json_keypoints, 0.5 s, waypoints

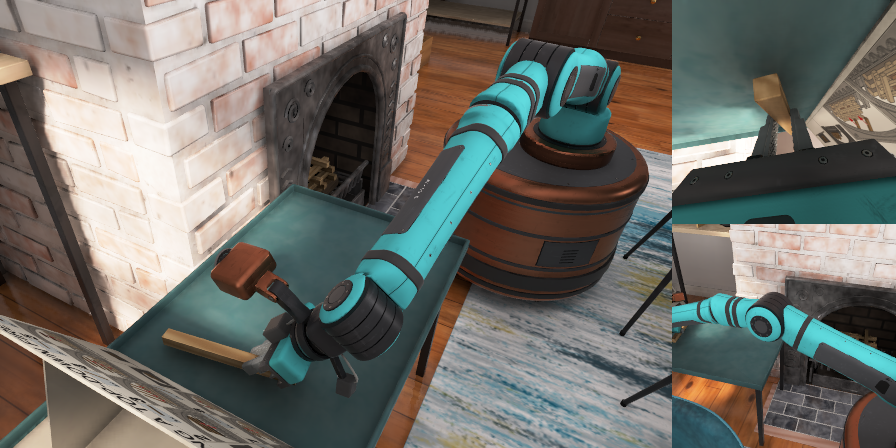R -32 -1151 491, -66 -26 -71, 37 -93 0, 19. Base. Camera 341 -1430 1100, -50 62 -60, 76 65 3
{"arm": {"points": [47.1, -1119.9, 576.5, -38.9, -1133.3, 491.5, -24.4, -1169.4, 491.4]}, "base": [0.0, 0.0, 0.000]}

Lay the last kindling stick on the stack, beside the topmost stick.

{"arm": {"points": [-80.8, -1011.6, 605.4, -167.4, -1011.2, 521.0, -161.7, -1040.5, 520.3]}, "base": [0.2, -0.2, 0.000]}
